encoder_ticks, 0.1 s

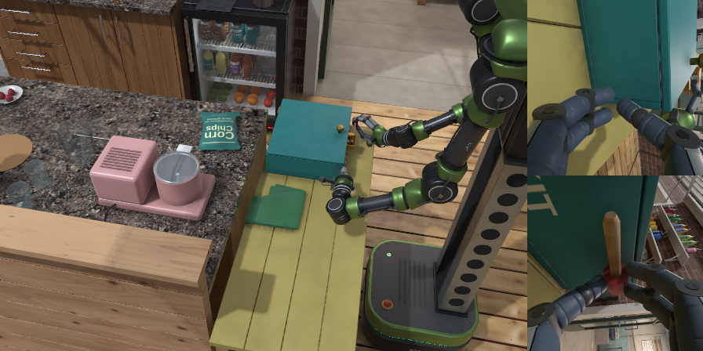R joints -11 -29 87 -68 -36 94, 389 -322 77, 84 -55 3, -2 3 100, 16, tips 0 -16 144, 12 19 147, -12 15 146. L joints 1 2 60 93 -95 48, 436 3 69, 14 -82 -55, -22 -57 79, 2, tips 0 10 146, 12 -9 147, -12 -9 146. Torso joints 760. Base. Camera 444 1386 1472, 14 -68 -72, -98 -19 -1
1926,1720,3033,1275,1633,3113,16,0,-16,144,12,19,147,-12,15,146,2059,2075,2733,3106,972,2589,2,0,10,146,12,-9,147,-12,-9,146,760,0,0,2048

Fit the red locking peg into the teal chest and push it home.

1910,1724,3028,1269,1618,3135,1,0,9,132,12,-7,135,-12,-4,137,2056,2075,2732,3106,974,2588,2,0,11,146,12,-9,147,-12,-9,147,760,0,0,2048
